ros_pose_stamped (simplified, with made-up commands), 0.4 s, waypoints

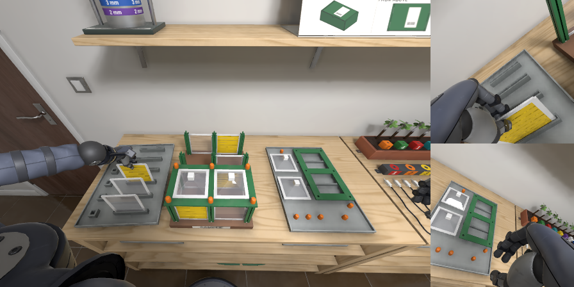R 421 -371 351, 1 0 -100, 100 1 1, 18, tips 15 30 125, 24 63 125, 6 64 125, -10 40 66, -21 39 60. L 422 499 147, 0 0 -100, -94 -35 0, 0, tips 16 -41 124, 25 -52 126, 6 -53 125, -10 -40 61, -21 -40 56. Base. Head 18 44. Camera 129 26 692, 68 22 -70, 31 -95 0
right_pose: {position: {x: 0.4213, y: -0.3706, z: 0.3505}, orientation: {x: 0.705, y: 0.709, z: 0.002, w: 0.003}}
right_gripper: {position: 0.0179}
right_thumb: {thumb_x: 0.0148, thumb_y: 0.0303, thumb_z: 0.1247}
right_index: {index_x: 0.0238, index_y: 0.0630, index_z: 0.1252}
right_middle: {middle_x: 0.0059, middle_y: 0.0635, middle_z: 0.1253}
right_ring: {ring_x: -0.0098, ring_y: 0.0400, ring_z: 0.0660}
right_little: {little_x: -0.0215, little_y: 0.0387, little_z: 0.0599}
left_pose: {position: {x: 0.4217, y: 0.4991, z: 0.1470}, orientation: {x: -0.821, y: 0.571, z: 0.000, w: 0.001}}
left_gripper: {position: 0.0000}
left_thumb: {thumb_x: 0.0157, thumb_y: -0.0413, thumb_z: 0.1237}
left_index: {index_x: 0.0245, index_y: -0.0523, index_z: 0.1260}
left_middle: {middle_x: 0.0063, middle_y: -0.0526, middle_z: 0.1246}
left_ring: {ring_x: -0.0099, ring_y: -0.0402, ring_z: 0.0612}
left_little: {little_x: -0.0208, little_y: -0.0395, little_z: 0.0556}
base: {forward: 0.0000, left: 0.0000, turn_left: 0.000}
head: {pan: 0.316, tilt: 0.769}

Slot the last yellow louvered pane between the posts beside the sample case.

right_pose: {position: {x: 0.4209, y: -0.3708, z: 0.3506}, orientation: {x: 0.705, y: 0.709, z: 0.002, w: 0.003}}
right_gripper: {position: 0.0181}
right_index: {index_x: 0.0238, index_y: 0.0630, index_z: 0.1251}
right_middle: {middle_x: 0.0059, middle_y: 0.0636, middle_z: 0.1253}
right_ring: {ring_x: -0.0098, ring_y: 0.0400, ring_z: 0.0659}
right_little: {little_x: -0.0213, little_y: 0.0387, little_z: 0.0599}
left_pose: {position: {x: 0.4253, y: 0.4852, z: 0.1965}, orientation: {x: -0.819, y: 0.574, z: 0.000, w: 0.001}}
left_thumb: {thumb_x: 0.0233, thumb_y: -0.0857, thumb_z: 0.0925}
left_index: {index_x: 0.0153, index_y: -0.0251, index_z: 0.1109}
left_middle: {middle_x: 0.0040, middle_y: -0.0304, middle_z: 0.1099}
left_ring: {ring_x: -0.0099, ring_y: -0.0407, ring_z: 0.0578}
left_little: {little_x: -0.0211, little_y: -0.0402, little_z: 0.0532}
base: {forward: 0.0000, left: 0.0000, turn_left: -0.001}
head: {pan: 0.314, tilt: 0.769}
